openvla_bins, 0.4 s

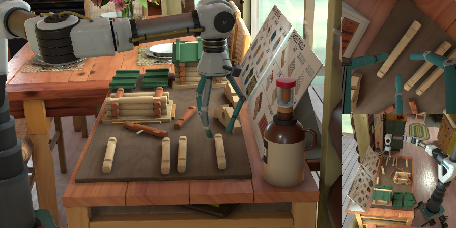R 111 37 1432, 4 93 35, -100 6 -6, 53, tips 0 -33 199, 29 17 199, -28 16 199. Base. Camera 620, -4 -94 -35

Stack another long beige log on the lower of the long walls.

130 133 128 129 138 131 77 128 128 128 128 128 128 128 128 128 128 128 128
